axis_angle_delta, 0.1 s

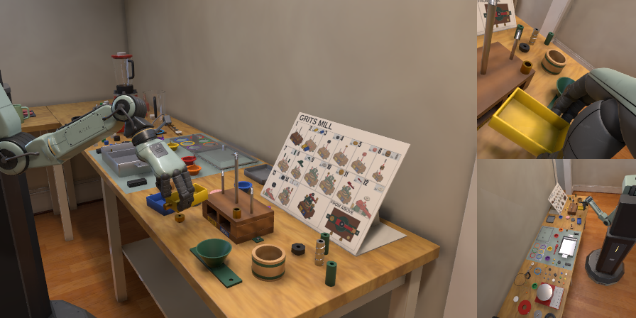R 456 428 887, -2 12 -99, 99 16 0, 51, tips 20 20 149, 30 90 150, 8 90 150, -14 52 67. Base. Camera 1338 45 1327, -79 52 -33, 55 84 0

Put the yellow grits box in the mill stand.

position: 0.1 0.2 -4.0; rotation: 0.91 -0.10 -0.41 2.4; gripper: 3.6; thumb: 0.2 1.9 -0.3; index: -0.1 -1.0 -0.2; middle: 0.0 -0.9 -0.2; ring: 0.0 0.0 0.0
base: 0.0 0.0 0.0
